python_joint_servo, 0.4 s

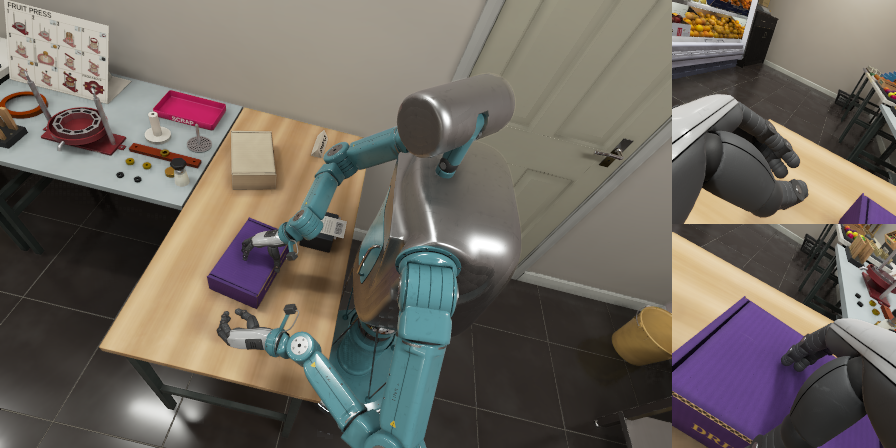R joints 49 15 -83 103 8 -85 99, 418 21 96, 3 21 -98, 98 -18 -1, 91, tips 15 -5 125, 21 98 126, 4 104 124. L joints -8 53 -31 121 -34 -35 151, 430 225 153, 57 -68 -45, -77 -64 0, 13, tips 15 -33 124, 21 -60 125, 5 -60 125. Torso joints 379. Base. Camera 247 605 1070, -2 -63 -77, -97 -18 16
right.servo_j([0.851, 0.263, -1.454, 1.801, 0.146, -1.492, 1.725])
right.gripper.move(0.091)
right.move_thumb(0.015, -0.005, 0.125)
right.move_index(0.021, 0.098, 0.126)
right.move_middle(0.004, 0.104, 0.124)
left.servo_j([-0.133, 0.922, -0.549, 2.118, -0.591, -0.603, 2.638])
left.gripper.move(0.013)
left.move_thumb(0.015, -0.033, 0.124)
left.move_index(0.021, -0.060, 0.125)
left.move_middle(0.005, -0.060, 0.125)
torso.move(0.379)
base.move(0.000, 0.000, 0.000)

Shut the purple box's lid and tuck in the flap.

right.servo_j([0.872, 0.265, -1.409, 1.857, 0.226, -1.555, 1.695])
right.gripper.move(0.085)
right.move_thumb(0.015, -0.005, 0.124)
right.move_index(0.021, 0.099, 0.125)
right.move_middle(0.003, 0.092, 0.128)
left.servo_j([-0.134, 0.923, -0.549, 2.121, -0.591, -0.605, 2.638])
left.move_thumb(0.015, -0.032, 0.124)
left.move_index(0.021, -0.060, 0.126)
